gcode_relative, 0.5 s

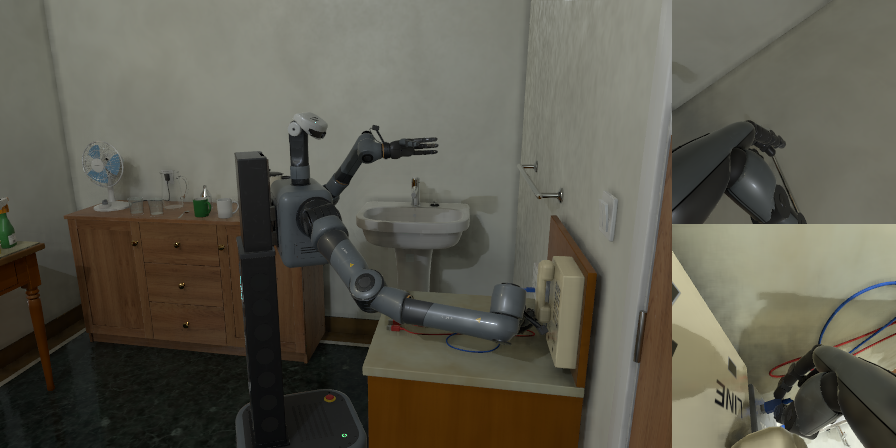R 549 -579 63, 91 40 -11, -31 50 -81, 0, tips 15 38 122, 24 58 124, 6 45 64, -14 43 56. L 542 121 447, 58 -81 10, -81 -58 5, 96, tips 17 13 122, 29 -106 123, 6 -107 125, -18 -107 121. Base. Camera -221 -1670 661, 22 94 -26, 97 -23 -3

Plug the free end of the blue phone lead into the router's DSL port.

T1 G91 G1 X-6.6 Y3.0 Z-1.4 A-2.9 B-2.1 C0.4 S0.0
T1 M100 (thumb) -7.9 -25.0 10.5
T1 M100 (index) 2.0 26.3 13.2
M100 (base) 0.1 0.0 0.1
